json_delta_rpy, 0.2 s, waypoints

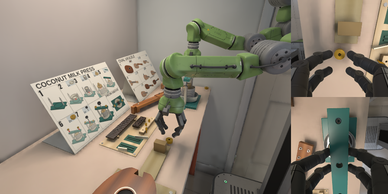R 464 -86 173, 0 0 -100, -100 1 0, 28, tips 18 -22 146, 18 22 146, -18 22 146, -18 -22 146. L 455 350 62, 0 0 -100, 100 0 0, 26, tips 19 21 147, 18 -21 147, -18 -21 147, -18 21 147. Base. Camera 319 880 440, 38 -84 -40, -91 -41 -1

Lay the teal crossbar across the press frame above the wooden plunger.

{"right": {"position": {"x": 0.3, "y": -1.0, "z": -4.4}, "grip": 0.10, "thumb": {"thumb_x": 0.0, "thumb_y": 12.0, "thumb_z": -4.6}, "index": {"index_x": 0.0, "index_y": -18.7, "index_z": -7.1}, "middle": {"middle_x": 0.0, "middle_y": -18.8, "middle_z": -7.7}, "ring": {"ring_x": 0.0, "ring_y": 18.8, "ring_z": -6.8}}, "left": {"position": {"x": 0.0, "y": 0.0, "z": 0.1}, "thumb": {"thumb_x": 0.0, "thumb_y": 0.2, "thumb_z": 0.7}, "index": {"index_x": 0.0, "index_y": -0.3, "index_z": 0.1}, "middle": {"middle_x": 0.0, "middle_y": -0.2, "middle_z": 0.6}, "ring": {"ring_x": 0.0, "ring_y": 0.3, "ring_z": 0.1}}, "base": {"forward": 0.0, "left": -0.1, "turn_left": 0.0}}
